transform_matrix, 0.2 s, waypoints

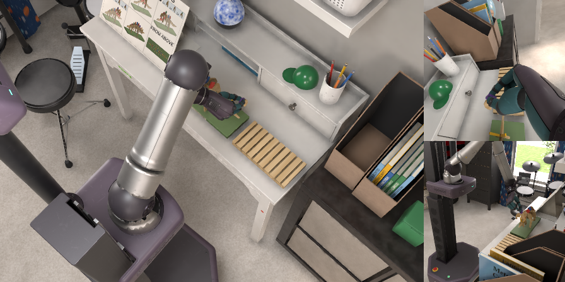R 559 32 217, 78 -15 -61, -24 -97 -6, 0, tips 15 39 124, 17 54 125, 6 45 63, -10 43 56, -22 42 51. Base. Camera -90 -402 1509, 33 29 -90, 64 -77 -1
matrix: 0.586 -0.235 0.776 0.559 -0.188 -0.970 -0.152 0.032 0.789 -0.056 -0.612 0.217; gripper: 0.000; thumb: 0.015 0.039 0.124; index: 0.017 0.054 0.125; middle: 0.006 0.045 0.063; ring: -0.010 0.043 0.056; little: -0.022 0.042 0.051
base: 0.000 0.000 0.000

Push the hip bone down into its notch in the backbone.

matrix: 0.587 -0.241 0.773 0.564 -0.174 -0.970 -0.170 0.100 0.791 -0.035 -0.611 0.235; thumb: 0.016 0.049 0.120; index: 0.018 0.043 0.121; ring: -0.011 0.043 0.056
